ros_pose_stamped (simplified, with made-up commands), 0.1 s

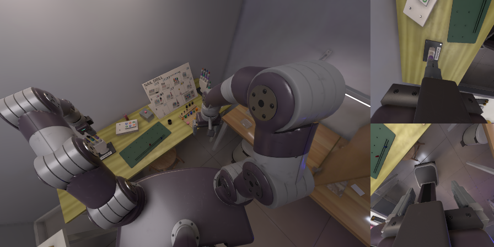R 315 -150 1115, 0 0 -100, 0 -100 0, 94. L 443 456 1015, 3 3 -100, -86 -51 -4, 1. Base. Camera 9 -10 1678, 54 -7 -84, -14 -99 0
right_pose: {position: {x: 0.3153, y: -0.1502, z: 1.1150}, orientation: {x: -1.000, y: 0.000, z: 0.001, w: 0.000}}
right_gripper: {position: 0.0940}
left_pose: {position: {x: 0.4434, y: 0.4565, z: 1.0146}, orientation: {x: -0.868, y: 0.496, z: -0.009, w: 0.020}}
left_gripper: {position: 0.0012}
base: {forward: 0.0000, left: 0.0000, turn_left: 0.000}

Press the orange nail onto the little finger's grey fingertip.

right_pose: {position: {x: 0.3157, y: -0.1498, z: 1.1152}, orientation: {x: -1.000, y: 0.000, z: 0.000, w: 0.000}}
left_pose: {position: {x: 0.4427, y: 0.4559, z: 1.0060}, orientation: {x: -0.868, y: 0.496, z: -0.009, w: 0.017}}
left_gripper: {position: 0.0003}
